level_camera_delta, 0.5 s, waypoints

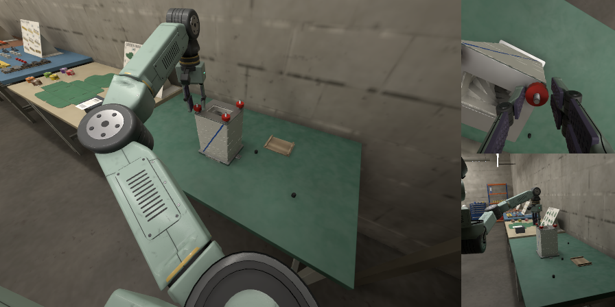R -128 322 573, 0 100 0, -100 0 8, 37. Base. Camera 571, 0 71 70, 100 0 0

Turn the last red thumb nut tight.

R501500500500430500500 B500500500
